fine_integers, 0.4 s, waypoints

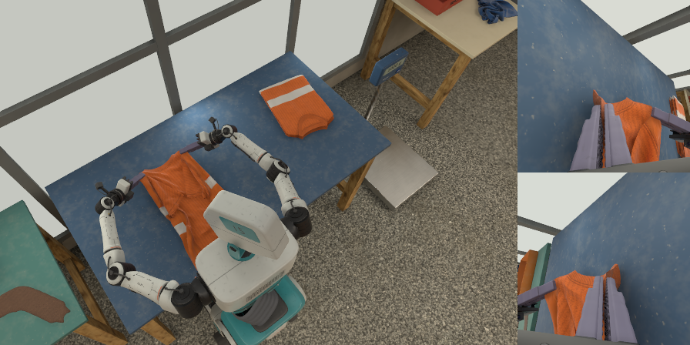R 713 -107 63, 41 77 -48, -2 -52 -85, 4. L 707 119 63, 44 -76 -48, 4 -52 85, 4. Base. Camera -298 249 1684, 38 -31 -87, -60 -80 3
71261,-10661,6266,-20831,2767,-4351,386,70749,11894,6294,20853,3170,4580,434,0,0,0

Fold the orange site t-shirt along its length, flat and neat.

72362,-10566,5111,-21025,3886,-4117,0,71832,11919,5223,20868,4278,4370,549,3,1,0
